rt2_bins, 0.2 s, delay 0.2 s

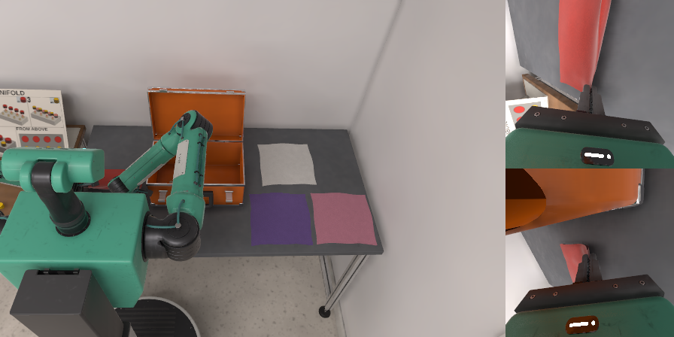R 516 12 25, 59 0 -81, -81 1 -59, 3. L 514 215 25, 58 0 -82, -82 1 -58, 3. Base. Camera -436 -363 1329, 64 -8 -77, -3 -100 8

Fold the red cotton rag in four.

0 129 128 130 128 128 128 217 129 128 130 128 127 128 217 128 128 128
